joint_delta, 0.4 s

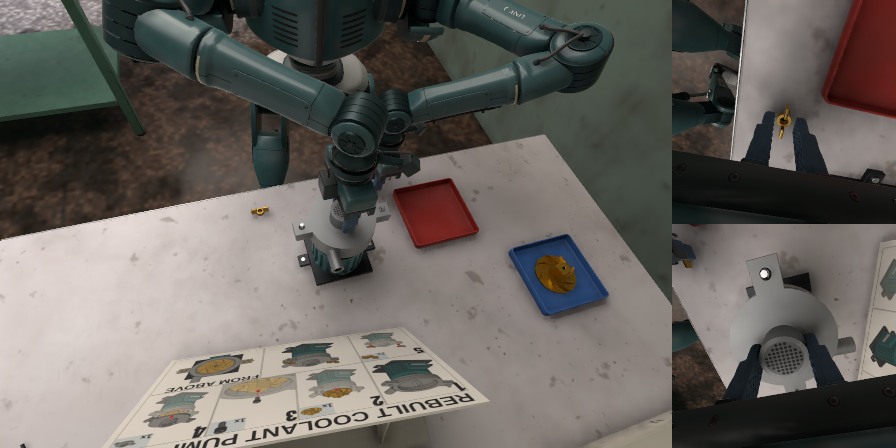R joints 111 4 -108 77 -66 80 -36, 476 31 162, 0 0 -100, 97 23 0, 46. L joints 100 38 -118 132 -98 69 16, 307 129 25, -1 0 -100, 97 22 0, 22. Torso joints 384. Base. Camera 808 -43 705, -49 9 -86, 6 100 7

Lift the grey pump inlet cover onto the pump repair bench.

R538569514537514535473490 L598561555507636559416520 B500500500
